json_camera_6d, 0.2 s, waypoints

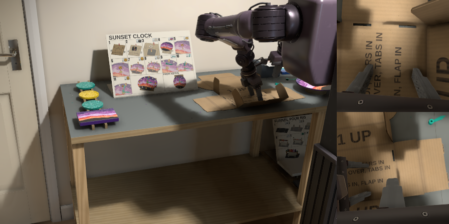R 493 -173 1819, -13 72 68, 95 -11 29, 0. L 409 -74 1842, 34 80 49, 31 39 -87, 70. Base. Camera 695, 2 -91 -41
{"right": {"position": [0.493, -0.173, 1.819], "rotation": [-0.282, -0.682, 0.674, 0.951, -0.106, 0.291], "gripper": 0.000}, "left": {"position": [0.409, -0.074, 1.842], "rotation": [0.887, -0.448, 0.112, 0.308, 0.394, -0.866], "gripper": 0.070}, "base": [0.000, 0.000, 0.000]}

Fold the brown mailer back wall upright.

{"right": {"position": [0.477, -0.199, 1.854], "rotation": [-0.283, -0.680, 0.677, 0.951, -0.106, 0.291], "gripper": 0.001}, "left": {"position": [0.410, -0.067, 1.843], "rotation": [0.887, -0.447, 0.112, 0.306, 0.390, -0.868], "gripper": 0.070}, "base": [0.000, 0.000, 0.000]}
